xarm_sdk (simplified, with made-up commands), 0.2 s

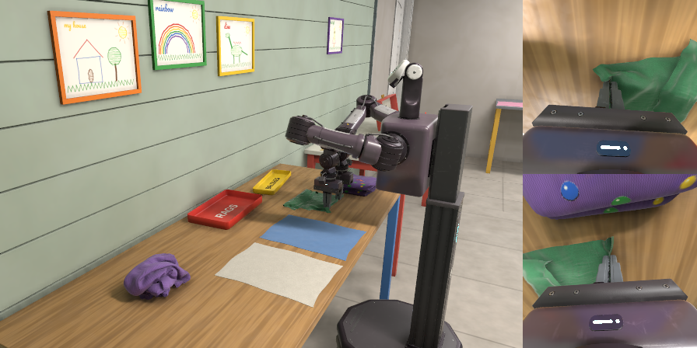R 346 -99 794, 0 0 -100, -100 0 0, 2. L 347 38 794, 0 0 -100, 100 0 0, 2. Base. Camera -280 1641 1486, 49 -82 -31, -86 -51 0
right.set_servo_cartesian([346.2, -99.3, 794.1, -179.8, -0.2, -90.3])
right.set_gripper_position(15)
left.set_servo_cartesian([347.1, 38.0, 794.2, -179.7, 0.0, 89.9])
left.set_gripper_position(14)
base.move(0.0, 0.0, 0.0)

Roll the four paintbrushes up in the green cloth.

right.set_servo_cartesian([349.0, -98.6, 805.4, -179.8, -0.2, -90.3])
right.set_gripper_position(0)
left.set_servo_cartesian([350.4, 37.8, 805.6, -179.8, 0.0, 89.8])
left.set_gripper_position(0)
